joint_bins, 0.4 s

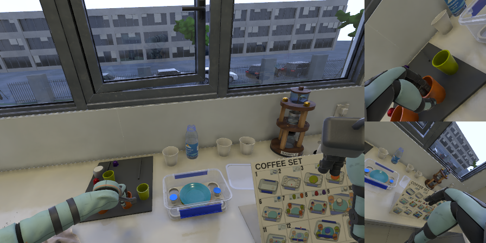R joints 150 66 -94 126 133 -94 117, 363 -77 1212, 0 -1 -100, 100 0 0, 81, tips 13 -10 103, 18 89 104, 3 90 105. L joints 20 66 -24 98 45 -73 89, 509 470 807, 8 6 -100, -84 -54 -10, 14, tips 13 -26 105, 18 -53 106, 4 -53 106. Torso joints 236. Base. Camera 153 37 1393, 83 36 -43, 38 -92 -5

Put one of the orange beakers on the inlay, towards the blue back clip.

128 128 128 128 128 128 128 255 128 128 128 128 128 128 128 128 128 128 128 128 128 128 128 128 0 128 124 128 128 134 128 128 134 128 128 128 128 128
